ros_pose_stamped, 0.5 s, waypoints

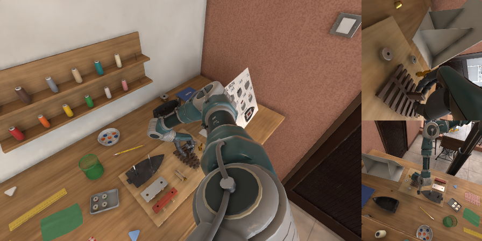R 319 -524 58, -49 16 -86, -32 -95 0, 20, tips 15 29 124, 24 64 126, 6 64 125, -10 40 66, -21 39 60. Base. Head -60 45. Camera 94 -77 777, 36 -61 -71, -86 -51 0
pose: {position: {x: 0.3192, y: -0.5240, z: 0.0583}, orientation: {x: -0.950, y: 0.158, z: 0.264, w: 0.042}}
gripper: {position: 0.0200}
thumb: {thumb_x: 0.0153, thumb_y: 0.0287, thumb_z: 0.1243}
index: {index_x: 0.0236, index_y: 0.0637, index_z: 0.1255}
middle: {middle_x: 0.0062, middle_y: 0.0639, middle_z: 0.1253}
ring: {ring_x: -0.0097, ring_y: 0.0402, ring_z: 0.0659}
little: {little_x: -0.0214, little_y: 0.0390, little_z: 0.0597}
base: {forward: 0.0000, left: 0.0000, turn_left: 0.000}
head: {pan: -1.039, tilt: 0.779}

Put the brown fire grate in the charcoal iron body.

pose: {position: {x: 0.3199, y: -0.5246, z: 0.0589}, orientation: {x: -0.951, y: 0.154, z: 0.263, w: 0.041}}
gripper: {position: 0.0047}
thumb: {thumb_x: 0.0154, thumb_y: 0.0363, thumb_z: 0.1243}
index: {index_x: 0.0237, index_y: 0.0561, index_z: 0.1258}
middle: {middle_x: 0.0062, middle_y: 0.0573, middle_z: 0.1250}
ring: {ring_x: -0.0105, ring_y: 0.0402, ring_z: 0.0664}
little: {little_x: -0.0216, little_y: 0.0390, little_z: 0.0591}
base: {forward: -0.0001, left: -0.0005, turn_left: 0.000}
